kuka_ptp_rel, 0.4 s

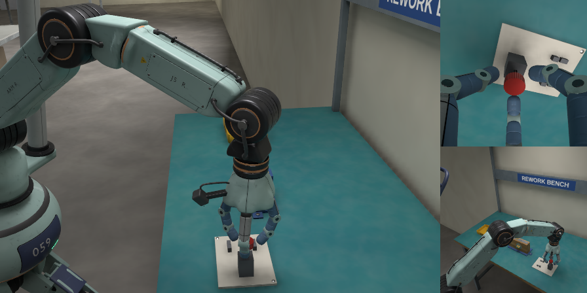R joints 6 37 66 1 69 -104, 581 -56 84, -5 1 -100, -14 99 2, 40, tips 0 -28 147, 25 14 147, -24 14 147. Torso joints 174. Base. Camera 747 -661 577, -30 85 -43, 95 32 -3

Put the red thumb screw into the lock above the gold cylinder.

GRIP(5.6)
SET_thumb({thumb_x 0.0, thumb_y 17.0, thumb_z -7.6})
SET_index({index_x -20.1, index_y -11.5, index_z -10.9})
SET_middle({middle_x 20.4, middle_y -11.2, middle_z -11.5})
